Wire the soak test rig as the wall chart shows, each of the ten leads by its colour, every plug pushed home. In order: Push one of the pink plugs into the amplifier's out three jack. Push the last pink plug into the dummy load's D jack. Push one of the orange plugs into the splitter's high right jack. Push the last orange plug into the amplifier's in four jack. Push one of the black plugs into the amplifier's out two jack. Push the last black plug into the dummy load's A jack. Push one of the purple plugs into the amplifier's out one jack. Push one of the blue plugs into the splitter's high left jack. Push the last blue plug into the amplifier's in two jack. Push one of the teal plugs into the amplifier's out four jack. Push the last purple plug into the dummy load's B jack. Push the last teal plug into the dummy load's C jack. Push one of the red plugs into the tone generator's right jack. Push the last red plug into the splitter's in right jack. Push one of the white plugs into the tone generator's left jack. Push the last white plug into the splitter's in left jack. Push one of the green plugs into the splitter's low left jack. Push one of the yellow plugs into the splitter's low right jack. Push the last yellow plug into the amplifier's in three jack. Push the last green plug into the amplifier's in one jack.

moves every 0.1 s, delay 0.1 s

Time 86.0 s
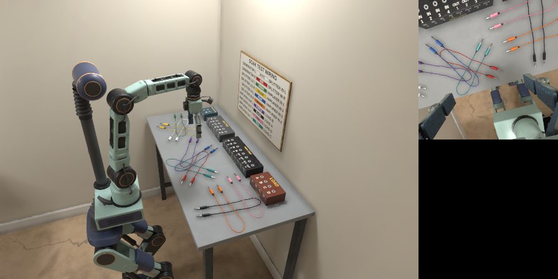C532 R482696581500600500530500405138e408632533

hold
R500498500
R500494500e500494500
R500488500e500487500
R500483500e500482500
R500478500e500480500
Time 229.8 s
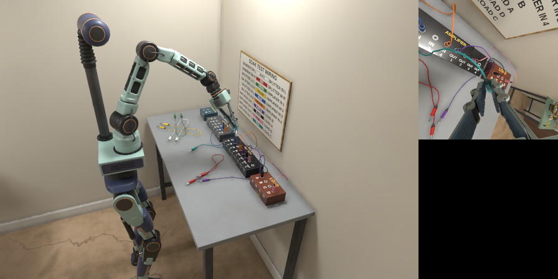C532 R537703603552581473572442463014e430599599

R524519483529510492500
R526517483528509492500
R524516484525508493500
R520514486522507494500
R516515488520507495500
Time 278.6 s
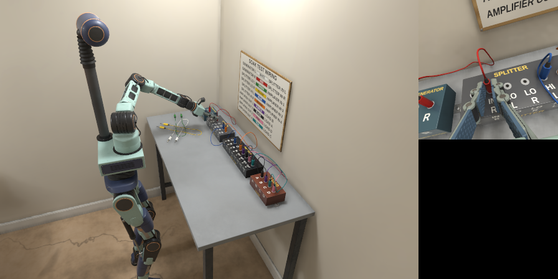C532 R511751720578556528534499406014e393664663

R499508501
R500503501498499503516
R500501501
hold
hold
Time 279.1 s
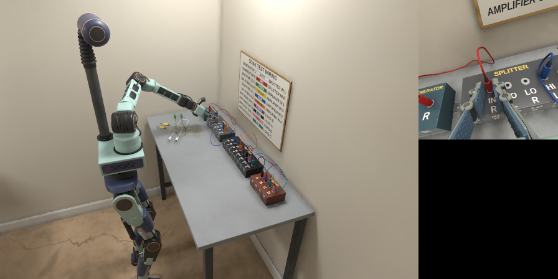C532 R511751720576558527535498406030e394661662

R498498499
R489489496
R480480492499500501500
R476475490495497504500
R476478489491494508503
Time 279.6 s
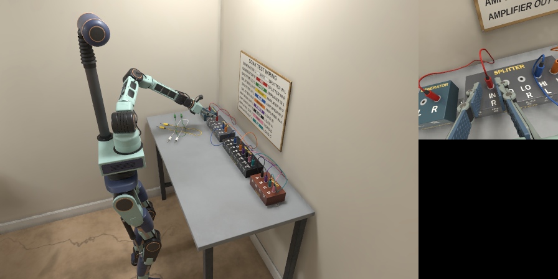C532 R503744717574561527537497407030e391650659

R474479486486491512500
R468480484482488515500
R465480483480486517500
R463485482479485518500
R462492482479485518500
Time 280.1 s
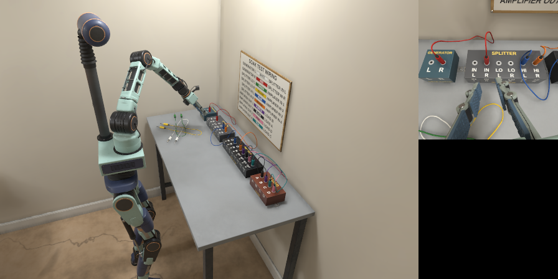C532 R486734708549585517559482421033e415619638

R461499481479485519500
R462504481479485519500
R463508480479485519500
R463511480479485519500
R463513481479486519500
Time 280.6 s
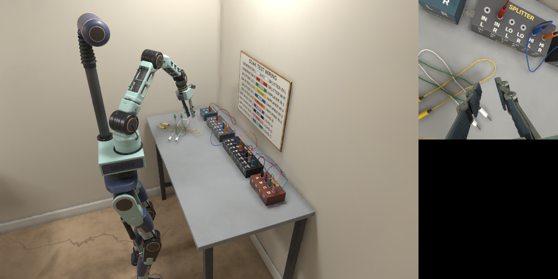C532 R465736698517598491584481450033e429621634

R464515482479486518500
R466519483479486518500
R472523487481487517500
R481526491484489514500
R489527494489492509500
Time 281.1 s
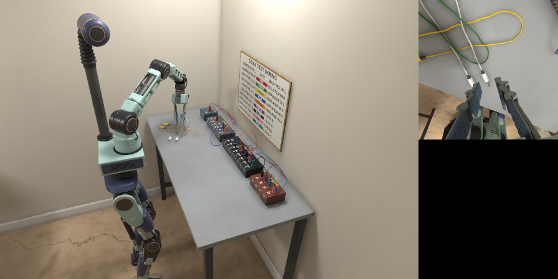C532 R449747691493590458597497477033e434641646

R496525497494496505500
R499515499497498502500
hold
hold
hold
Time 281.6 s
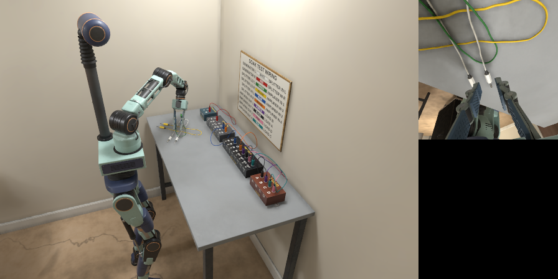C532 R448754690491587452598500481033e435650649

R499509492497501501500
R497519484494501501500
R497526483493500501500
R497526488494500501500
R498523493
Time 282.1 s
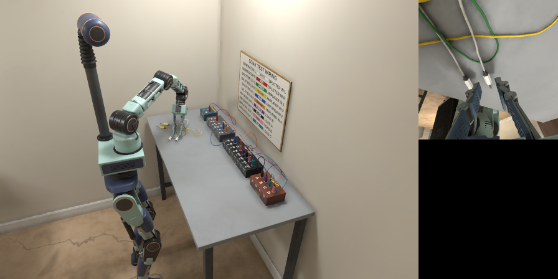C532 R446763684489582444598500481033e435657652

R499518497
R500509499
hold
R500503500500500500490
R500503500500500500490
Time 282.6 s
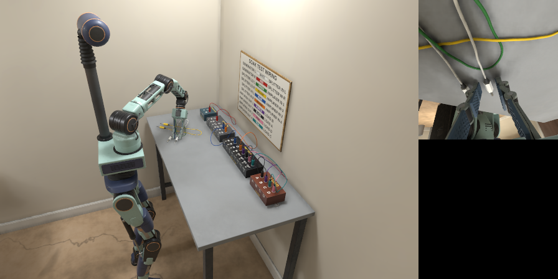C532 R446767683489582444598500480033e435661652

R500503500500500500490
R500503500500500500476
hold
hold
hold
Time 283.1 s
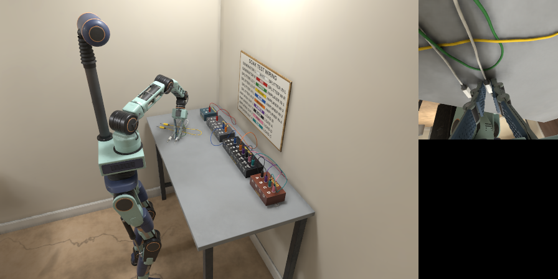C532 R446768683489582443598500480014e435661653

hold
hold
hold
R500486499
R500470500500501501500
R501459502500506503500
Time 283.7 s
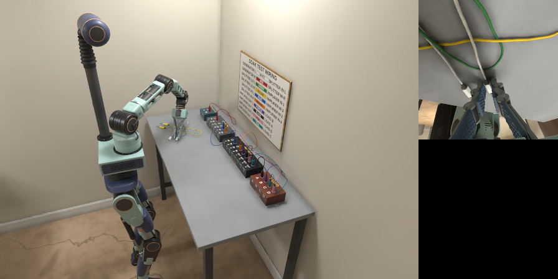C532 R446764683489582444598500480014e435656651

R501458503499512506500
R501457506498518508500
R502457508497522510500
R501456510497524511500
R501457512498525512500
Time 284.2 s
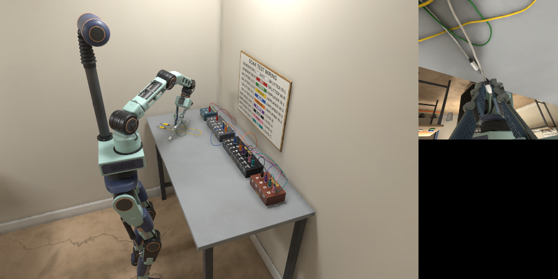C532 R447743686466579448590510457014e441653647

R500458513498524512500
R501458514498524511500
R500458515498524511500
R500459515498525512500
R500459515498525512500
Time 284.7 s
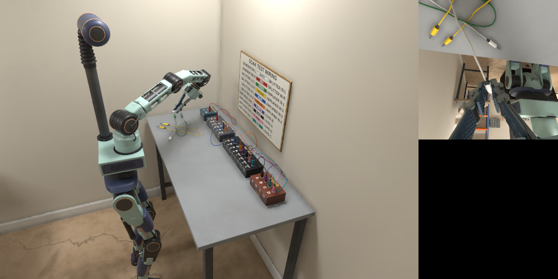C532 R447719693433567469558523422014e450654641

R500459516498524511500
R499458516498524511500
R499458515498524511500
R499459514498524511500
R499459513499524511500
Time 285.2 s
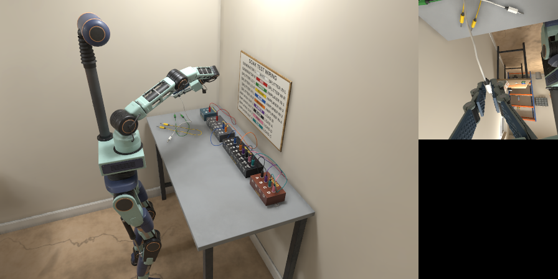C532 R447694703413549507507526404014e458641626

R499458512499525511500
R499457510498524511500
R499457509498524510500
R499456508498524510500
R498456505498524510500
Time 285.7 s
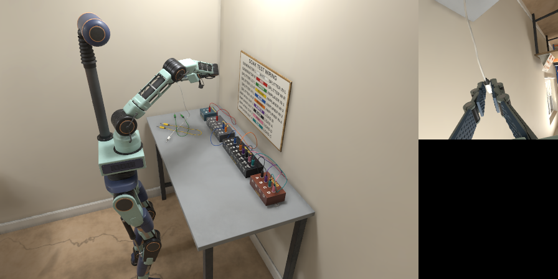C532 R447671709417532546458520411014e454619607

R498456504498524511500
R498456503499523510500
R498457502499522510500
R498459500498520509500
R498460500498516507500
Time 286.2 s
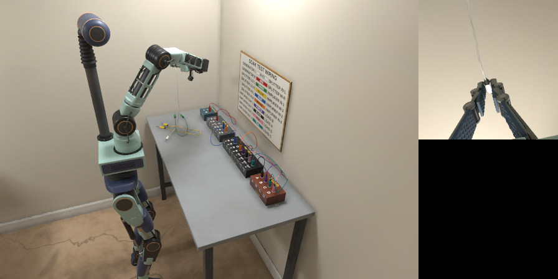C532 R446647711440519578421505438014e434599591

R499453500499509504500
R500443500500504502500
R500438500
R500436500
R500437500
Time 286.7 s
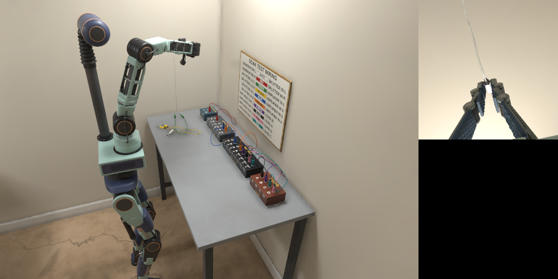C532 R445621710450518584414500449014e423594587

R500436500
R499436499
R500437498
R503445493
R505455487
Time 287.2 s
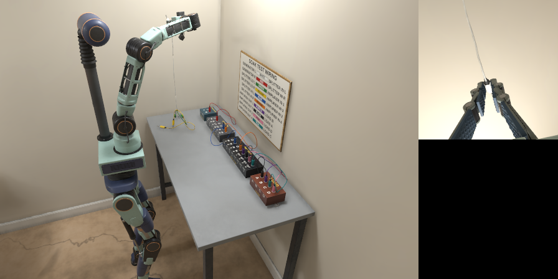C532 R445583710449519584414500448014e424595589

R507470483
R507483482
R504494489
R501498496
hold
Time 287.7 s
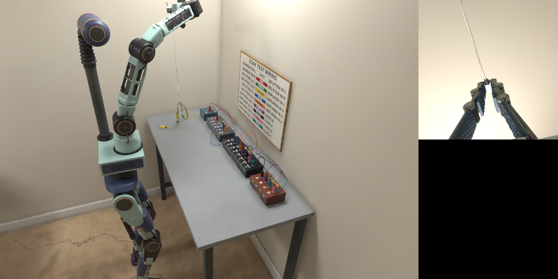C532 R448571702450517585414500449014e425595588

hold
hold
hold
hold
hold
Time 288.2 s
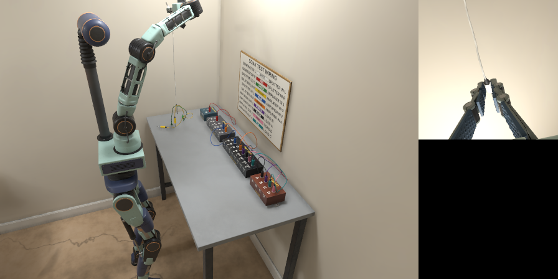C532 R448571702449517584414500449014e425595588

hold
hold
hold
hold
hold
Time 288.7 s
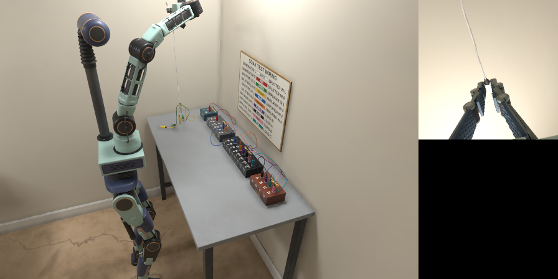C532 R448571702449517584414500449014e425595588

hold
hold
hold
hold
hold
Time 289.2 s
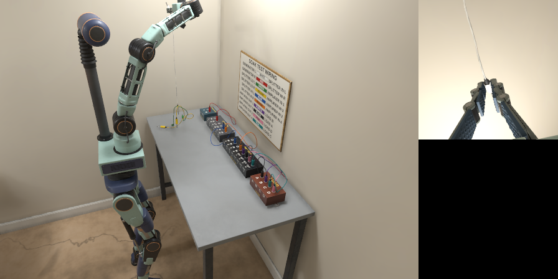C532 R448571702449517584414500449014e425595588

hold
hold
hold
hold
hold
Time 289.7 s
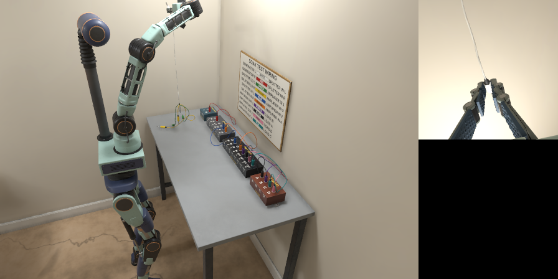C532 R448571702449517584414500449014e425595588

hold
hold
hold
hold
hold
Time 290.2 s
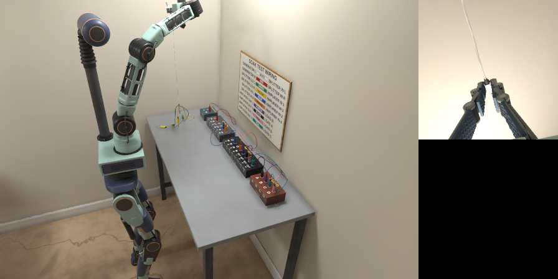C532 R448571702449517584414500449014e425595588

hold
hold
hold
hold
hold
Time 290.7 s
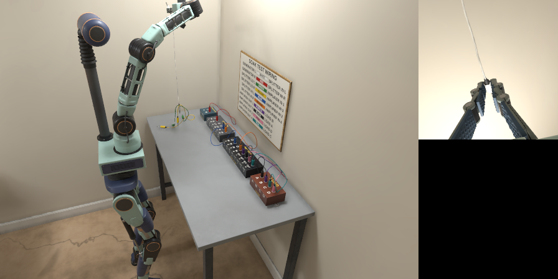C532 R448571702449517584414500449014e425595588

hold
hold
hold
hold
hold
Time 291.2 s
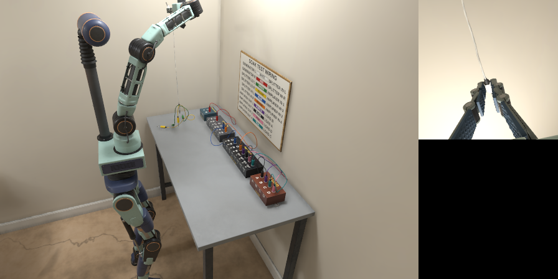C532 R448571702449517584414500449014e425595588

hold
hold
R496537513
R493566522
R502520496
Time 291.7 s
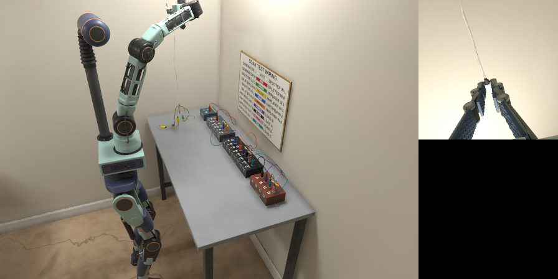C532 R447582706449517584414500448014e422594587

R514457462
R504481482
R489541528
R494518519
R511455472
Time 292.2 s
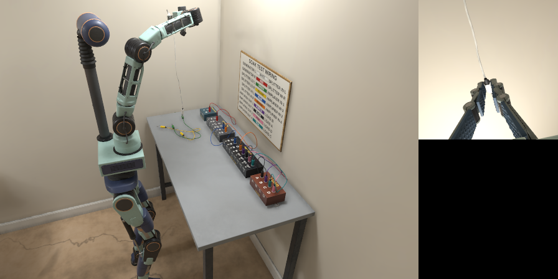C532 R447588707449517584415499448014e422594586

R509445466
R497477503
R493500525
R497502513
R500498497
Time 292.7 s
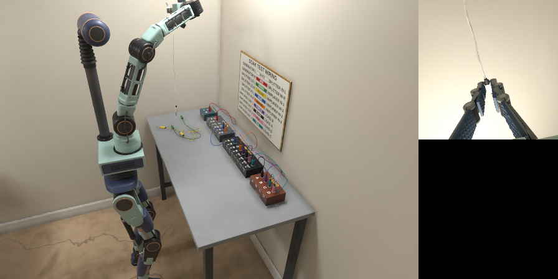C532 R448572704449518584415500448014e425595588

hold
hold
hold
hold
R500500500
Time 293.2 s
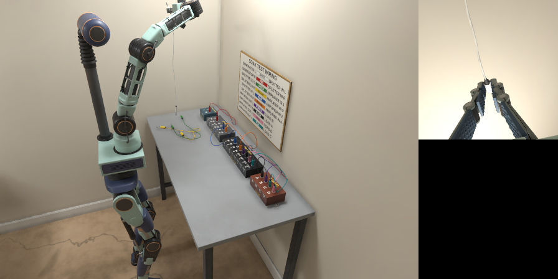C532 R448572702449517584414500449014e425595588

hold
hold
hold
hold
R506505485
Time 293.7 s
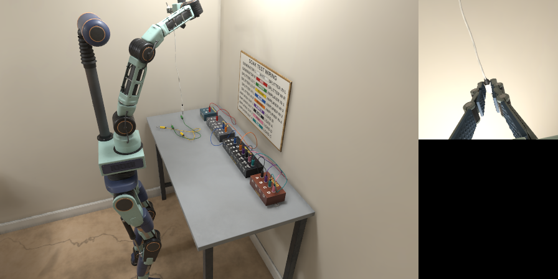C532 R448572702449517584414500449014e425595588

R512511469
R516521457
R516531454
R517538454
R518540452
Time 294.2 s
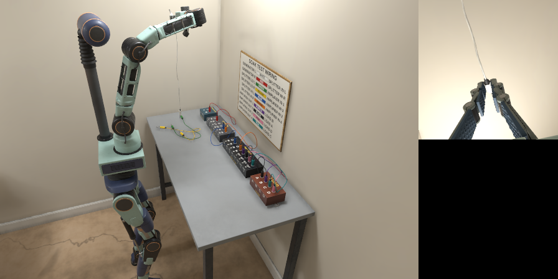C532 R455583683450516585414500450014e416591579

R519541450
R518540452
R518544457
R520547463
R520551475498498496500
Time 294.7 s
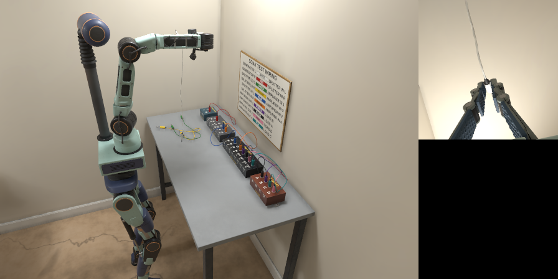C532 R465606658450516585414500450014e416591575

R519553489497496491500
R515552507496494483500
R513548521495493477500
R510547533494492473500
R509546541494492470500
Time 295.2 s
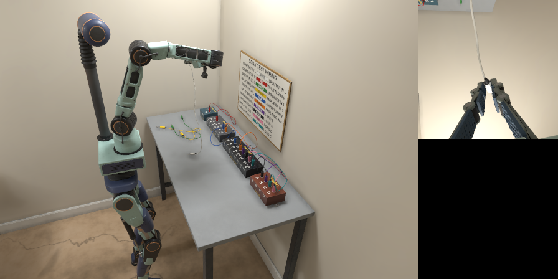C532 R473631657448532579421517442014e426594576

R508546546495492469500
R508546547495492469500
R508546547495492469500
R508545547495492469500
R508545546495493470500
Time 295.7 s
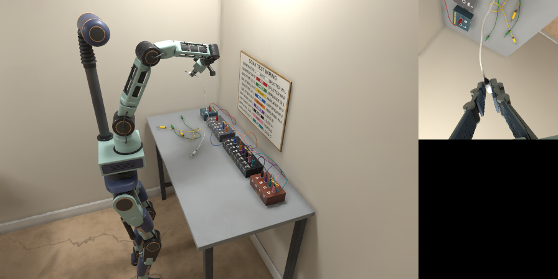C532 R478659684465568565455548425014e433598588

R508546546495493469500
R507546545496492470500
R507546546496491470500
R508546544496492470500
R508547545495493469500
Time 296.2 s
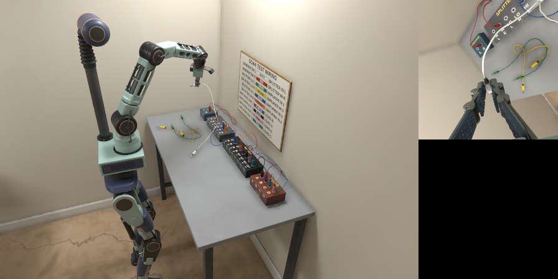C532 R483685708498584553498553415014e433603605

R508546546496492470500
R508545547496492470500
R509544548496492470500
R509541550496492470500
R511537551496492470500
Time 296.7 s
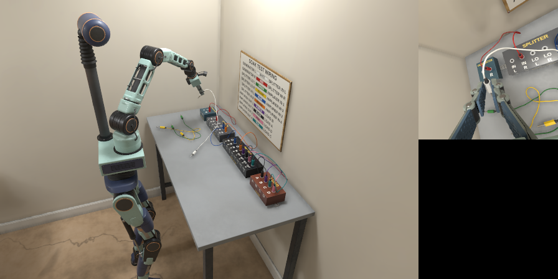C532 R488711733536580548538534414014e423618634

R512534553496491470500
R510528548497492474500
R508526542498494478500
R507528534500496484500
R505532526500498491500
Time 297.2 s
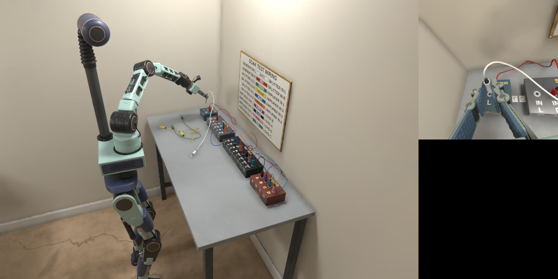C532 R494728758562562548559504419014e407650658

R504528515501499496500
R503521505
R500511501
hold
hold
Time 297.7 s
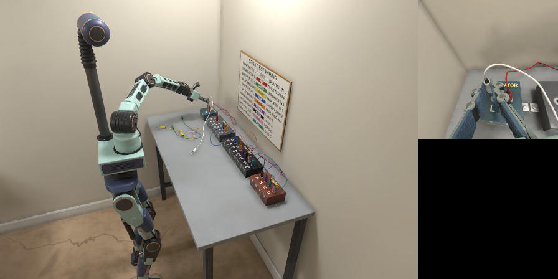C532 R495740764565558550561501420014e407662661

hold
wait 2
R500500499
R500499499
hold
hold
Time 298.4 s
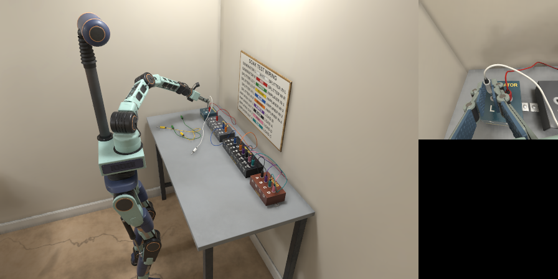C532 R496739763565558550560501420014e407661661

hold
R500503501
R499506501499500500500
R499510501
R500511500
R500513499
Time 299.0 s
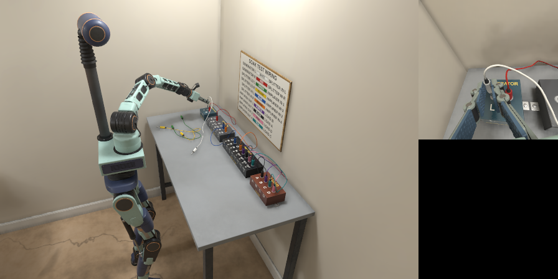C532 R495742764565558549560500420014e408663662

R499514500
R499516500
R499517501
R499518501
R499520500
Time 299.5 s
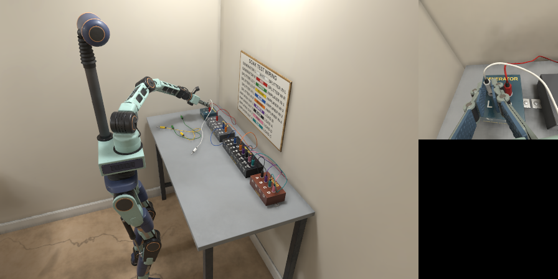C532 R495748764565557550560500420014e407670663

R499522500
R499517500
R499515500
hold
hold
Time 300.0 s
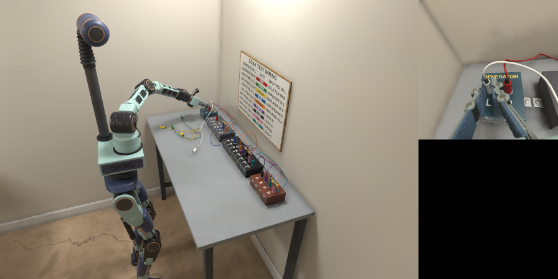C532 R495750764566556550560500420014e406672663

R499508500
R500502501498500502516
R500501501
hold
hold
R500501501500499501500
